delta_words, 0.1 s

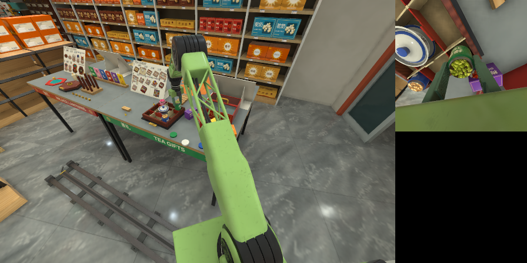R -162 656 1014, 0 100 0, 75 0 66, 51. Base. Head -16 43. Camera 746, 0 69 73, 100 0 0

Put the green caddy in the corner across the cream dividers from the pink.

R down 5 close 6 B500500500
